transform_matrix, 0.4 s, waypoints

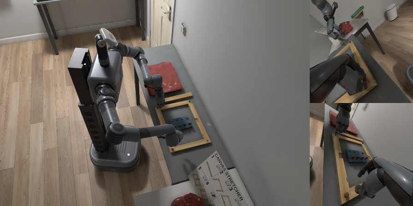R 528 -299 104, 0 1 -100, 44 90 1, 13, tips 16 26 124, 25 66 125, 6 44 75, -13 40 66. L 398 16 52, 2 5 -100, -32 95 4, 5, tips 17 -28 123, 24 -54 125, 6 -44 67, -13 -42 59. Base. Camera 429 -1116 1575, -3 61 -79, 100 7 2
right matrix: -0.900 0.436 0.004 0.528 0.436 0.900 0.014 -0.299 0.003 0.014 -1.000 0.104; gripper: 0.013; thumb: 0.016 0.026 0.124; index: 0.025 0.066 0.125; middle: 0.006 0.044 0.075; ring: -0.013 0.040 0.066
left matrix: -0.947 -0.321 0.023 0.398 -0.320 0.946 0.049 0.016 -0.037 0.039 -0.999 0.052; gripper: 0.005; thumb: 0.017 -0.028 0.123; index: 0.024 -0.054 0.125; middle: 0.006 -0.044 0.067; ring: -0.013 -0.042 0.059
base: 0.000 0.000 0.000

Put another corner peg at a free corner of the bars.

right matrix: -0.900 0.436 0.003 0.528 0.436 0.900 0.015 -0.299 0.003 0.015 -1.000 0.104; gripper: 0.012
left matrix: -0.947 -0.322 0.023 0.397 -0.320 0.946 0.049 0.016 -0.037 0.039 -0.999 0.047; gripper: 0.000; thumb: 0.018 -0.031 0.123; index: 0.023 -0.050 0.124; middle: 0.006 -0.044 0.068; ring: -0.014 -0.042 0.059
